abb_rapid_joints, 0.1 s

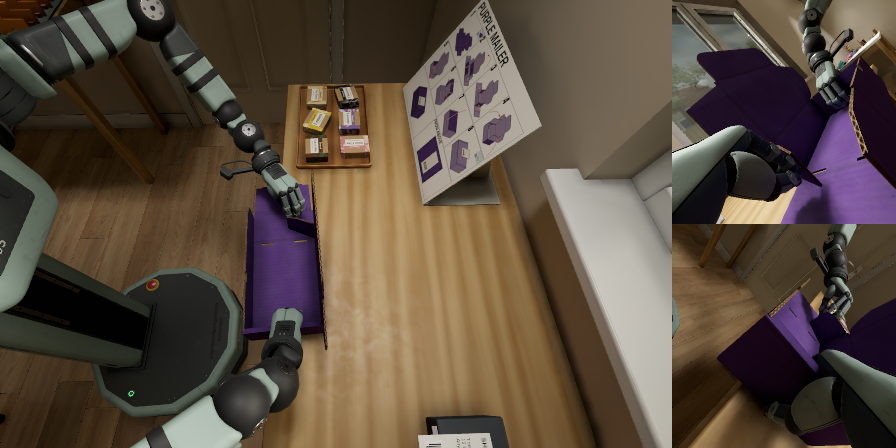R joints 90 40 69 84 37 -26 -125, 510 -133 793, 2 3 -100, 6 100 3, 4, tips 11 28 104, 17 44 103, 4 47 103, -10 48 101. L joints 96 45 31 96 -37 -9 -85, 522 119 824, 23 -54 -81, -54 62 -57, 0, tips 13 -36 104, 18 -42 105, 3 -41 105, -10 -42 102. Torso joints 685. Base. Camera 599 -265 1476, 3 48 -88, 100 -7 0
T_ROB_R: MoveAbsJ [89.7,39.9,69.1,83.6,37.5,-26.1,-124.7], vmax, fine, tool0;
T_ROB_R: g_MoveTo 4.5;
T_ROB_R: Set_thumb [11.3,28.3,104.2];
T_ROB_R: Set_index [16.9,43.9,102.8];
T_ROB_R: Set_middle [3.5,46.8,102.8];
T_ROB_R: Set_ring [-10.2,48.1,101.1];
T_ROB_L: MoveAbsJ [95.6,45.1,31.3,96.3,-36.6,-8.6,-85.2], vmax, fine, tool0;
T_ROB_L: g_MoveTo 0.0;
T_ROB_L: Set_thumb [12.6,-36.0,104.0];
T_ROB_L: Set_index [18.2,-42.1,105.4];
T_ROB_L: Set_middle [3.4,-40.8,105.0];
T_ROB_L: Set_ring [-10.5,-42.1,102.2];
Set_torso [685.2];
Set_base [0.0,0.0,0.0];

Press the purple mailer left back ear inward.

T_ROB_R: MoveAbsJ [88.3,39.2,68.5,82.7,36.9,-25.5,-125.3], vmax, fine, tool0;
T_ROB_R: g_MoveTo 0.6;
T_ROB_R: Set_thumb [15.5,52.3,93.5];
T_ROB_R: Set_index [16.6,36.2,100.2];
T_ROB_R: Set_middle [3.6,45.8,102.3];
T_ROB_R: Set_ring [-10.1,46.9,100.6];
T_ROB_L: MoveAbsJ [94.3,41.0,32.9,98.3,-36.2,-2.4,-85.8], vmax, fine, tool0;
T_ROB_L: g_MoveTo 0.1;
T_ROB_L: Set_thumb [13.6,-45.0,101.0];
T_ROB_L: Set_index [17.2,-35.1,103.4];
T_ROB_L: Set_middle [3.4,-38.8,104.0];
T_ROB_L: Set_ring [-10.4,-42.5,102.2];
Set_torso [684.2];
Set_base [0.0,0.1,0.0];
